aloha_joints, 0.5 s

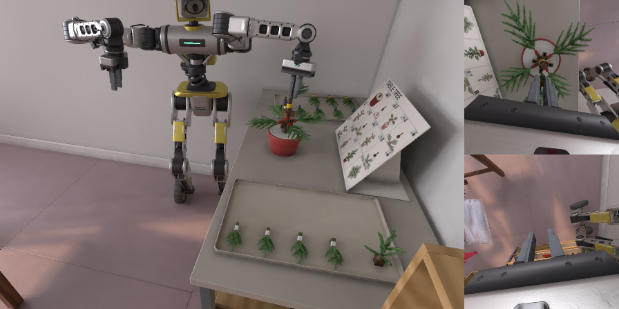R joints 107 54 -91 111 100 -107 -26, 396 -252 1015, -2 -16 -99, -99 12 0, 25. L joints 111 -15 96 98 -101 -91 68, 415 425 1007, 14 -9 -99, -51 -86 0, 8. Torso joints 365. Base. Camera 1374 242 1376, -83 -4 -56, -5 100 1
[1.938, -0.270, 1.676, 1.719, -1.763, -1.587, 1.179, 0.07, 1.867, 0.936, -1.587, 1.939, 1.745, -1.862, -0.452, 0.23, 0.365, 0.000, 0.000, 0.000]

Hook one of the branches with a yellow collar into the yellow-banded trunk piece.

[1.920, -0.272, 1.689, 1.734, -1.737, -1.567, 1.172, 0.00, 1.867, 0.936, -1.587, 1.939, 1.745, -1.862, -0.452, 0.23, 0.365, 0.000, 0.000, 0.000]
